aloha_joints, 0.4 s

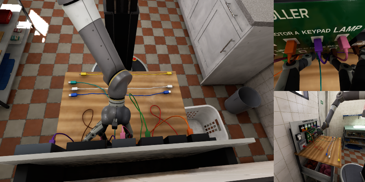R joints 36 75 31 98 28 -39 55, 746 -118 885, 68 -11 -73, -20 -98 -4, 22, tips 0 -24 176, 30 123 158, 0 22 178, -30 116 164. Torso joints 966. Camera 861 -120 1565, -45 17 -88, 16 98 11
[0.626, 1.310, 0.534, 1.712, 0.494, -0.684, 0.965, 0.15, 0.000, -0.024, 0.176, 0.030, 0.123, 0.158, 0.000, 0.022, 0.178, -0.030, 0.116, 0.164, 0.966]

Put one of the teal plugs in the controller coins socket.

[0.608, 1.307, 0.516, 1.711, 0.514, -0.687, 0.953, 0.19, 0.000, -0.027, 0.176, 0.030, 0.125, 0.157, 0.000, 0.025, 0.178, -0.030, 0.123, 0.159, 0.966]
